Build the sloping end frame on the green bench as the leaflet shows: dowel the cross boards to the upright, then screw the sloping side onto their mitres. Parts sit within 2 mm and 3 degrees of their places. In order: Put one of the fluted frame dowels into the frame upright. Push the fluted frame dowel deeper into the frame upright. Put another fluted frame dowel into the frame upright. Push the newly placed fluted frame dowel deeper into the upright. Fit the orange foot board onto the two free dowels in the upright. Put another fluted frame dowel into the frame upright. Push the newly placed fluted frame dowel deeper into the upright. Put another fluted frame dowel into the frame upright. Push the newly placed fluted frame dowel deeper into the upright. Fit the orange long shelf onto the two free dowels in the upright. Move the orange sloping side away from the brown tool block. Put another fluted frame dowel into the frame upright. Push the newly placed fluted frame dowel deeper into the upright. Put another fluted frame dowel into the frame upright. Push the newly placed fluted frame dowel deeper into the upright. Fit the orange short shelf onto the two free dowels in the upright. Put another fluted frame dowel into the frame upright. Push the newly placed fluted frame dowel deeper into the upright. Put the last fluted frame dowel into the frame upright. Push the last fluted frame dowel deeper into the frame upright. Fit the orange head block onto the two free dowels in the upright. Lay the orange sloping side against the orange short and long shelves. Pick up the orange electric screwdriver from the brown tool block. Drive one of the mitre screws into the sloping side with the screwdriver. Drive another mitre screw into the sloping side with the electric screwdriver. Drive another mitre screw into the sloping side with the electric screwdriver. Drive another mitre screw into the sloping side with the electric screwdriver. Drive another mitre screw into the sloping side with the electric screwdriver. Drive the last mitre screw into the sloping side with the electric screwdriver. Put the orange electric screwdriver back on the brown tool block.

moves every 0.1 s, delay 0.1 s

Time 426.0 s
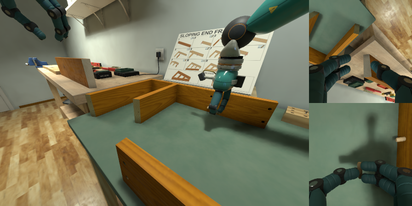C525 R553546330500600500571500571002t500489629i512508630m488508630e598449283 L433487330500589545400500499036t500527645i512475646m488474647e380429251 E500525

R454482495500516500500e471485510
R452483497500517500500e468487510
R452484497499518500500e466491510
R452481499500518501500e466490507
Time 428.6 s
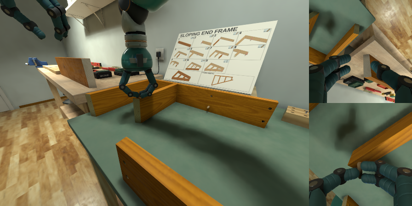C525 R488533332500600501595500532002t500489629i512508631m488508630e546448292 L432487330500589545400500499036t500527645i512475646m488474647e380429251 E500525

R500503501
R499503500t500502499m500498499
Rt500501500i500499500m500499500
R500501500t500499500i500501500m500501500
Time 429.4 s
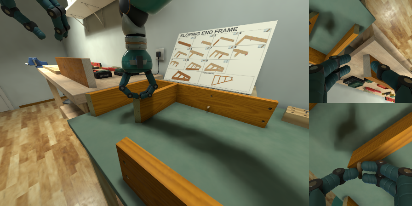C525 R488535333500600500595500531005t500487629i512510630m488510630e545449293 L432487330500589545400500499036t500527645i512475646m488474647e380429251 E500525

Rt500496500
hold
hold
R500499500
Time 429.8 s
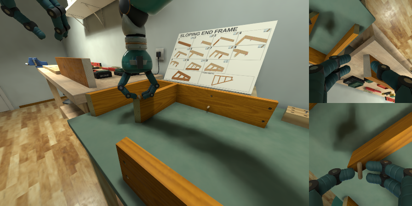C525 R488535333500600500595500531017t500482629i512517631m488517631e545449293 L432487330500589545400500499036t500527645i512475646m488474647e380429251 E500525

R500497500
R500494500
R500489500
R500483500
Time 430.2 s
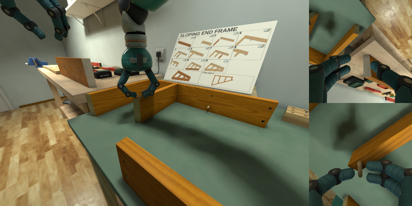C525 R488533333500600500595500531018t500482629i512517631m488517631e545448292 L432487330500589545400500499036t500527645i512475646m488474647e380429251 E500525

R500475500
R500469500
R499466500
R500468500
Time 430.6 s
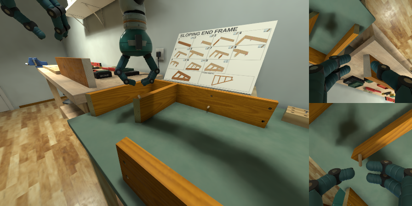C525 R488522333500600500595500531018t500482629i512517631m488517631e547443291 L432487330500589545400500499036t500527645i512475646m488474647e380429251 E500525

R500479500
hold
hold
hold
hold
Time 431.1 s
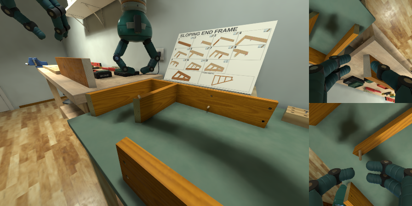C525 R488514333500600500595500531018t500482629i512517631m488517631e547439290 L432487330500589545400500499036t500527645i512475646m488474647e380429251 E500525

Rt500493507i500507506m500507506
Rt500477516i500524516m500524516
Rt500459517i500544517m500544517
Rt500454510i500549509m500549509
hold
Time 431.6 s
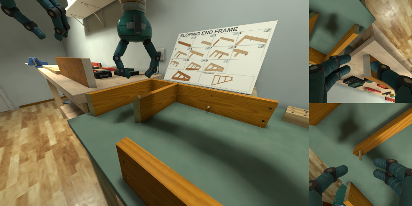C525 R488514333500600500595500531060t500461644i512539646m488539646e547439290 L432487330500589545400500499036t500527645i512475646m488474647e380429251 E500525

Rt500480498i500518498m500518498
Rt500491498
hold
R500500499501500500500t500504500i500496500m500496500
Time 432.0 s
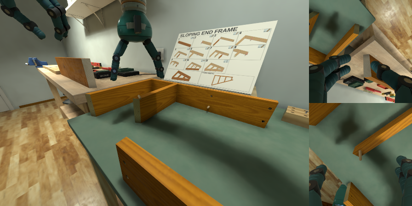C525 R488514333500600500595500531126t500426646i512574647m488574647e547439290 L432487330500589545400500499036t500527645i512475646m488474647e380429251 E500525

R501498497504503502500t500512500i500487500m500487500
R502495494509507505500
R503492490514512507500t500509499i500490499m500490499
R503492486518515509500t500507499i500490499m500490499e520461483
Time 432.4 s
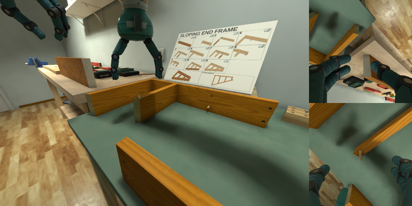C525 R488514332497600507596501527111t500435646i512563647m488563647e551435289 L432487330500589545400500499036t500527645i512475646m488474647e380429251 E500525

R503496484520516510500t500506500i500489500m500489500
R503502484519516511500t500506500i500489500m500489500
R503513486517515510500t500506500i500488500m500488500
R503522488515513508500t500507500i500489500m500489500e483490492
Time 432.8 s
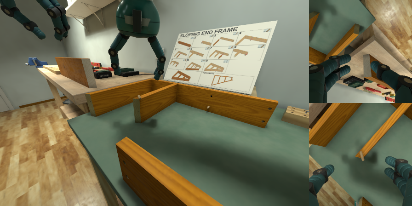C525 R489512326488593536599511506092t500443646i512552647m488552647e556419281 L432487330500589545400500499036t500527645i512475646m488474647e380429251 E500525

R503528489514512507500t500508500i500488500m500488500e489512508
R503534489515513508500t500509500i500488500m500488500e495533521 Le499501500
R502537489517514510500t500509500i500488500m500488500e490544524
R500525490516512509500t500509500i500488500m500488500
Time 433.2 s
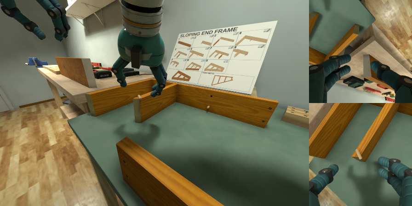C525 R491524321487581557597522491069t500452646i512538647m488538647e551422283 L432487330500589545400500499036t500527645i512475646m488474647e380429252 E500525

R499511492512509507500t500509500i500488500m500488500
R500503495507505504500t500511500i500488500m500488500
Rt500512500i500488500m500487500
Rt500512500i500488500m500488500
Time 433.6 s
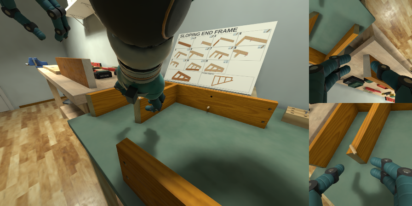C525 R491530318488568572592534483044t500463646i512524647m488524647e546434288 L432487330500589545400500499036t500527645i512475646m488474647e380429251 E500525

Rt500513500i500494500m500494500
Rt500513500i500495500m500496500
Rt500513500
Rt500503499i500496499m500496499
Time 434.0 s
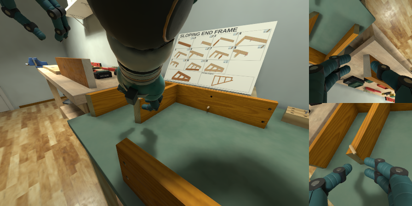C525 R491531318488568572592534483019t500478646i512514647m488514647e546434288 L432487330500589545400500499036t500527645i512475646m488474647e380429251 E500525

Rt500500499i500499500m500499500
R500497500t500503500
R500492500t500504500
R500486501
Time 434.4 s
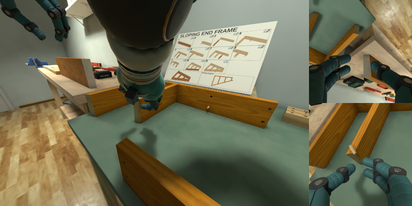C525 R491530318488568572592534483012t500483645i512512647m488512647e546434287 L432487330500589545400500499036t500527645i512475646m488474647e380429251 E500525

R499482504
R499486512
R499493523e505497499
R499499530e503501501
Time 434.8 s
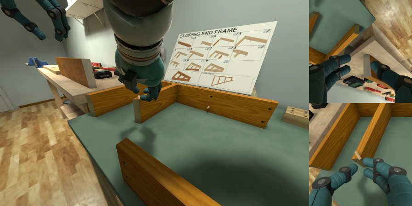C525 R491524320488568572592534483009t500486645i512512647m488512647e548429286 L432487330500589545400500499036t500527645i512475646m488474647e380429251 E500525

R498499532e502504502
R498499531e504505503
R498499531e502506503
R499503526e500509504
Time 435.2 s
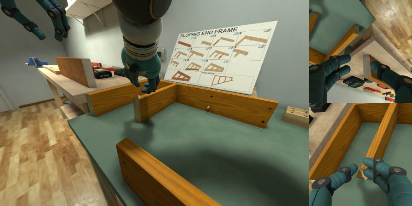C525 R490523334488568572592534483009t500486645i512512647m488512647e550430287 L432487330500589545400500499036t500527645i512475646m488474647e380429251 E500525

R499506518e499509504
R499509510e498509503 Le502497499
R499511504e497509503
R500509501
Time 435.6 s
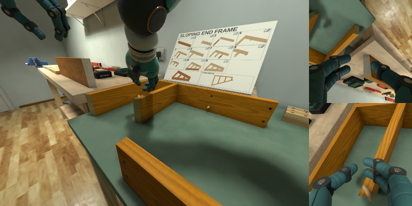C525 R490526342488568572593534483009t500486645i512512647m488512647e549434288 L432487330500589545400500499036t500527645i512475646m488474647e380429251 E500525

R500510499
R500506500
R500505500
hold
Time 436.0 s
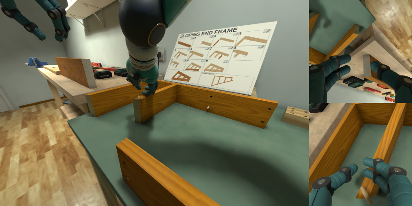C525 R489529342488568573593534483008t500486645i512512647m488511646e549437289 L432487330500589545400500499036t500527645i512475646m488474647e380428251 E500525

hold
Rm500503501
Rm500504501
Rm500504502
R499501499m500505502
R499496499
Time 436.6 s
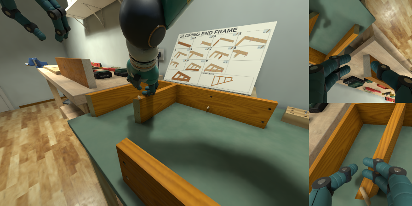C525 R490529343488568573593534483008t500486645i512512647m488510645e549437289 L432487330500589545400500499036t500527645i512475646m488474647e380428251 E500525

R500490498m500505502
R500483497
R500485488m500499500e501485494
R501493477m500498499e499488495
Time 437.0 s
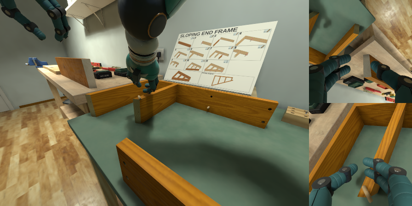C525 R490525342488568572593534483010t500486645i512512647m488515647e550434288 L432487330500589545400500499036t500527645i512475646m488474647e380428251 E500525

R502499470e499491496
R502500467e498494497
R502499467e497495497
R503502467e496497498
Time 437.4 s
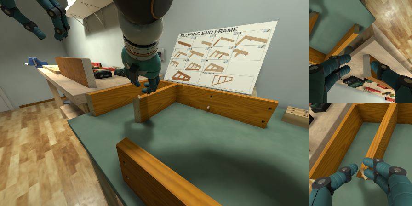C525 R490523330488568573592534483009t500486645i512512647m488513647e550429286 L432487330500589545400500499036t500527645i512475646m488474647e380428251 E500525

R502505474e494500499
R501514483e491507502
R500518492e492513505
R500516497e494514505
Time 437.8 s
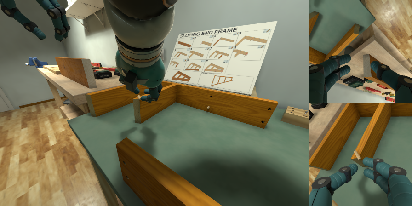C525 R491526319488568573592534483009t500486645i512512647m488513647e547430286 L432487330500589545400500499036t500527645i512475646m488474647e380428251 E500525

R500510500
R500504500
hold
hold
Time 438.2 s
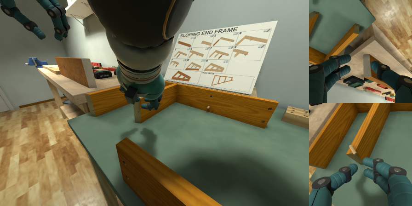C525 R491530318488568572592534483009t500486645i512512647m488513647e546434288 L432487330500589545400500499036t500527645i512475646m488474647e380428251 E500525

R500500501
R499502505
R497504509
R496505510
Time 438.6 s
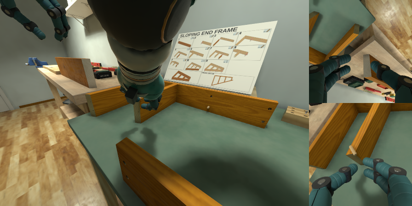C525 R491531319488568572592534483009t500486645i512512647m488513647e546434288 L432487330500589545400500499036t500527645i512475646m488474647e380428251 E500525

R497505511500501501500
R497505511
R497505510501500500500
R498503506
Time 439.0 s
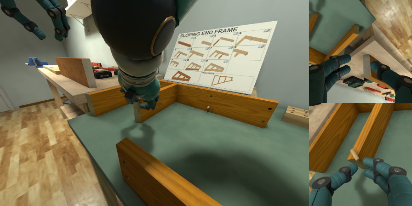C525 R489533324488568573592535482009t500486645i512512647m488513647e545437289 L432487330500589545400500499036t500527645i512475646m488474647e380428251 E500525

hold
hold
hold
R499500502
R498500504499500500500
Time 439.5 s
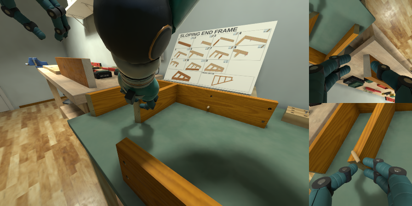C525 R489533325488567573592535483009t500486645i512512647m488513647e545438289 L432487330500589545400500499036t500527645i512475646m488474647e380428251 E500525

R498500505e498498499
R499500506
hold
R499500501
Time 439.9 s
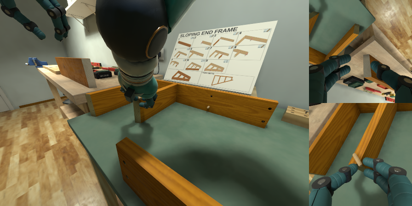C525 R488533327488568572592535483009t500486645i512512647m488513647e545437289 L432487330500589545400500499036t500527645i512475646m488474647e380428251 E500525

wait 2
R500500501
Rt500504500i500495500m500496500
R500500501t500505500i500494500m500495500
Rm500495500
Rt500506500i500495500m500495500
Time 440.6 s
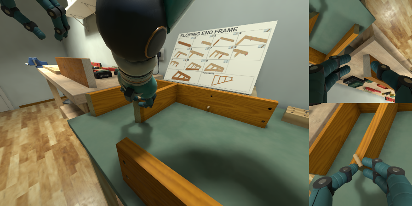C525 R488533328488568573592535483005t500488646i512509647m488511647e545438289 L432487330500589545400500499036t500527645i512475646m488474647e380428251 E500525

Rt500502499i500498499m500497500
Rt500505498i500496498m500498499
Rt500505497i500495497
Rt500507497i500495498m500498499
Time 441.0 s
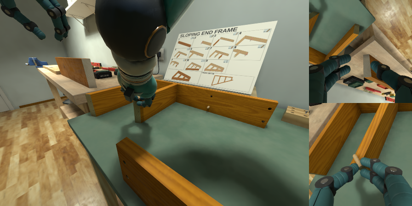C525 R488533328488568573592535483001t500489646i512508647m488506647e545437289 L432487330500589545400500499036t500527645i512475646m488474647e380428251 E500525

hold
hold
R501499501
R500497501500500500500i500495498
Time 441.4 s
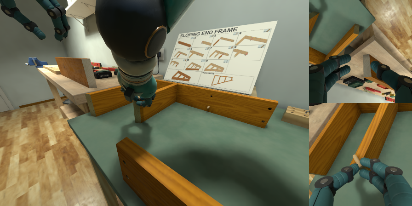C525 R488533328488568573592535483000t500490646i512507647m488505646e545438289 L432487330500589545400500499036t500527645i512475646m488474647e380428251 E500525

R500494501
R500491500
R500488500
R500488500
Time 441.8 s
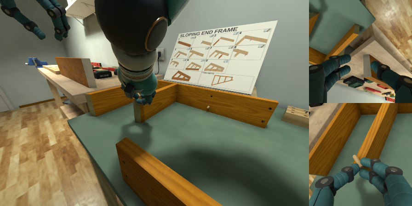C525 R488531328488568573592535483000t500491645i512508647m488504646e546436289 L432487330500589545400500499036t500527645i512475646m488474647e380428251 E500525

R500492499
hold
hold
hold
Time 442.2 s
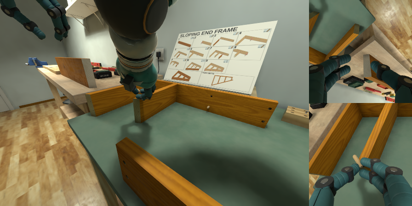C525 R488527328488568573592535483000t500491645i512508647m488504646e547433288 L432487330500589545400500499036t500527645i512475646m488474647e380428251 E500525

R507499501500503501500 L507505501500503499500t500492500i500507500m500508500
R516498500500507501500e505496499 L516511503500507499500t500496499i500502500m500503499
R528501500499513502500e508498500 L526518505499512498500t500485495i500511497m500512497
R537504500499517503500e514501502 L532523506499516498500t500495500i500504500m500505500
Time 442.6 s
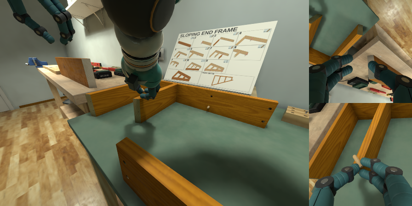C525 R493527328492568573590536476000t500491645i512508647m488504646e548433288 L437490331504589545400501506027t500522645i512478646m488478646e381429253 E500525

R542507501499519503500e516504503 L534525506499517498500t500498501i500503501m500503501
R541506502499519503500t500504499i500494498e516502502 L536525506500518497500t500500503i500501502m500502502
R538505503499519502500 L536525506500517497500i500503501m500503501
R536505505499520502500 L536526506499516497500t500490496i500508497m500508497
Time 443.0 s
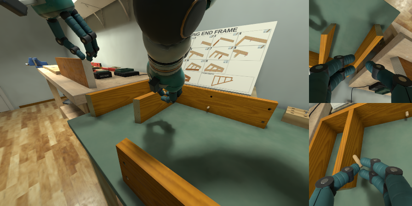C525 R510530328509569572579539452000t500491646i512508647m488504646e554433288 L452501334518589541405505531018t500517645i512482647m488483647e386431261 E500525

R534504509500520502500 L538525507499515497500t500478490i500517493m500518493
R532504510500519502500 L540526507499514496500t500501500i500501500m500499500
R531504511499519501500e509504502 L540527507500514496500m500495502e522515525
R530504511499519501500e508503501 L540527507500513497500
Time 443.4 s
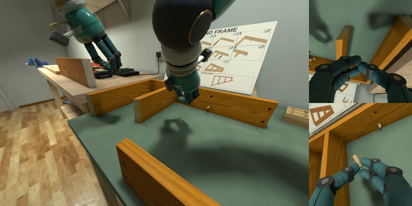C525 R525531332527570566560541432000t500491646i512508647m488504646e561436290 L469512336531589534415510551000t500507642i512492644m488492644e394437272 E500525

R531503511500519502500 L537527507500511497500t500505502
R532502512500519502500 L533526507500509497500i500498501
R534504512499519502500i500493497 L520525503499505499500
R534504514499517501500 L507520501500502500500
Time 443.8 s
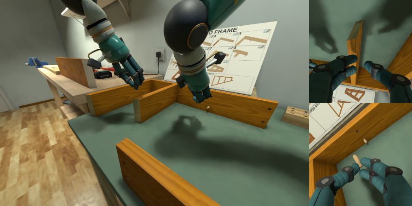C525 R539533336543571555537542417000t500491646i512508647m488504646e565438290 L485524339539588528424514563013t500515645i512486646m488486646e404445282 E500525

R528507515500511501500 L500516500
R520512515 L500515500
R513512513500501500500 L500510500
R509510510 L499510500
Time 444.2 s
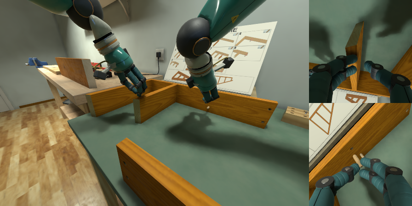C525 R551537343549572549525542413000t500490646i512508647m488504646e571443291 L486529339540587528425514564012t500515645i512487645m488486646e406449285 E500525

R504505506
hold
Li500497503
Li500496503
Li500496504
Li500495504
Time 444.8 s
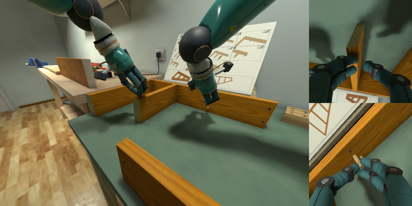C525 R552539344549572548525541413000t500490646i512508647m488504646e572445292 L486529339540587528425514564012t500516645i512487645m488486646e406449285 E500525

R499499502
R499499503 Li500495504
L498510501
Li500494505
hold
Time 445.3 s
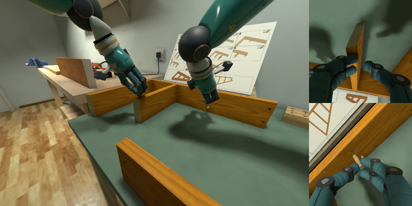C525 R552538345549572549525542413000t500490646i512508647m488504646e572445292 L486529339540587528425514564012t500516645i512487645m488486646e406449285 E500525

Li500493505
R501501502
R503502504500499499500e498498500
R504502505 Li500492504
R504501506500499499500
R504501505 Li500491504
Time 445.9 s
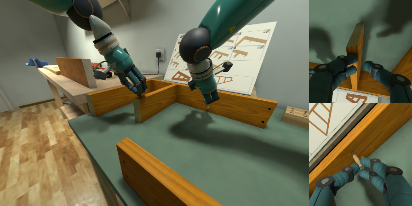C525 R553539346550572549526541413000t500490646i512508647m488504646e571445292 L486529339540587528425514564012t500516645i512487646m488486646e406449285 E500525

Li500491505
Li500491505
hold
Li500490504
Li500490504
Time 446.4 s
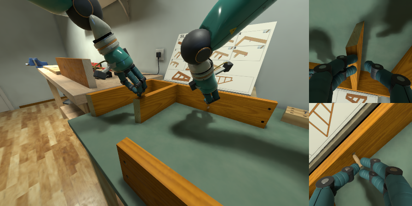C525 R554539347550571549527541413000t500490646i512508647m488504646e572445292 L486529339540587528425514564012t500516645i512487646m488486646e406449285 E500525

hold
hold
R501501501 Li500490504
Li500489504
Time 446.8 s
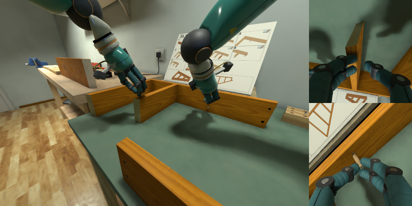C525 R554539347550571549527541413000t500490646i512508647m488504646e572445292 L486529340540587528425514564013t500516645i512486646m488486646e406449285 E500525

Li500489504
Li500489505
hold
R500501503500499500500
R501501504
R502502503
R502503503
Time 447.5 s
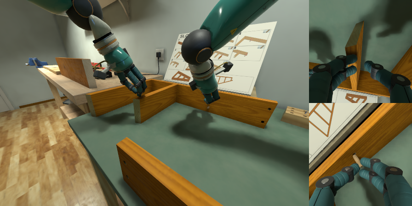C525 R554539347549571550528541413000t500490646i512508647m488504646e572445292 L485529340540587528425514564013t500516645i512486646m488486646e406449285 E500525

R502503503 Li500489505
R501504503
R501504503
R502504503
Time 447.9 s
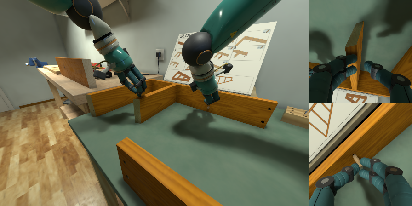C525 R555541348549571550528541413000t500490646i512508647m488504646e572446292 L485529340540587528425514564013t500516645i512486646m488486646e406449285 E500525

R502503503 Li500488505
R502501504
R503500504
hold
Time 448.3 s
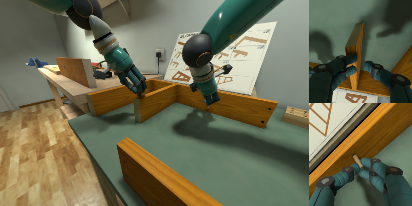C525 R555541349549571550528541413000t500491646i512508647m488504646e572447292 L485529340540587528425514564013t500516645i512486647m488486646e406449285 E500525

R503500504
R503500504
hold
hold
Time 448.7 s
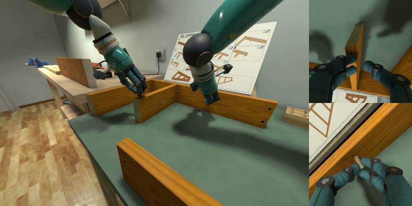C525 R556541349549571550528541413000t500492645i512508647m488504646e572446292 L485529340540587528425514564013t500516645i512486647m488486646e406449285 E500525

R501501501
R500501500
R500501500501500499500
R499501500503500498500
R498501500504501497500t500502499
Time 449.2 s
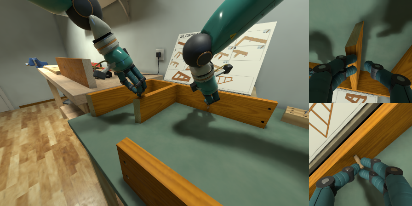C525 R555541349550571550528542414000t500491646i512508647m488504646e572446292 L485529340540587528425514564013t500516645i512486647m488486646e406449285 E500525

R499501501503501497500i500494498m500501500 Li500488504
R500501501502500498500t500502499
R500501501501500499500i500493497
hold
